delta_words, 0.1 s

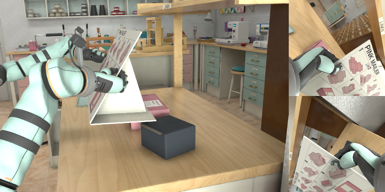R -71 121 687, 9 -13 99, 85 53 -1, 0, tips 14 35 104, 18 44 105, 5 44 105. L -143 120 1031, 54 -8 -84, -73 -55 -41, 0, tips 12 -34 104, 17 -43 105, 2 -43 105. Base. Camera 1142, -1 26 97, 100 3 0

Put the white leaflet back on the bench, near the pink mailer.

R right 2 down 1 near 2 tipaway 0t503530483i499480489m499488493 L right 1 down 1 near 1 tipaway 0t504470483i499523487m503511493 B465516519
